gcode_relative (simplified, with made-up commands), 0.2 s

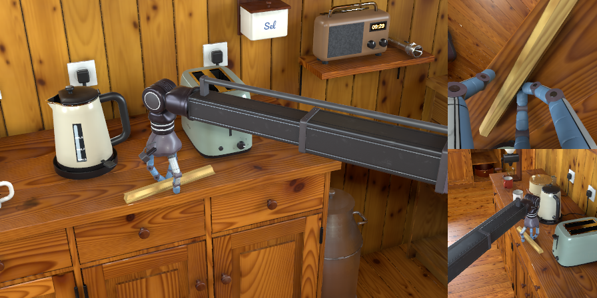R 137 984 15, 2 2 -100, 54 84 3, 33, tips 0 -56 147, 8 4 147, -7 4 147. Camera -1017 245 857, 79 38 -48, 43 -90 -2

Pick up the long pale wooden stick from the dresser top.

G91 G1 X0.1 Y0.0 Z0.0 A0.0 B0.0 C0.0 S25.6
M100 (thumb) 0.0 3.5 -0.2
M100 (index) -3.1 -1.5 0.2
M100 (middle) 2.4 -0.9 0.6
